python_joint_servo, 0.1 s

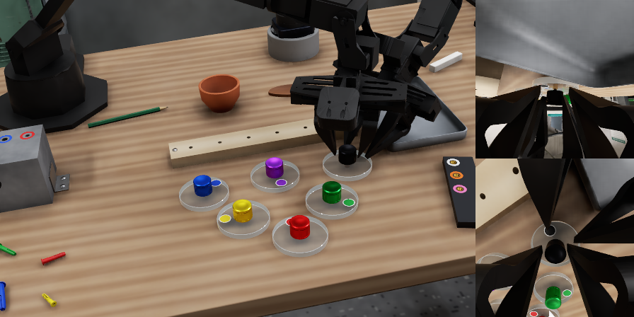R joints 53 49 50 0 82 79, 398 -24 751, -1 -1 -100, 45 89 -1, 31. L joints 56 29 108 -1 -12 1, 381 0 742, 46 -68 -58, 83 56 0, 36. Camera 1090 -263 1258, -81 10 -57, 18 98 -9
right.servo_j([0.920, 0.853, 0.870, 0.004, 1.428, 1.386])
right.gripper.move(0.031)
left.servo_j([0.970, 0.513, 1.882, -0.023, -0.209, 0.018])
left.gripper.move(0.036)

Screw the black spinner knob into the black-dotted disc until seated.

right.servo_j([0.920, 0.852, 0.870, 0.002, 1.429, 0.969])
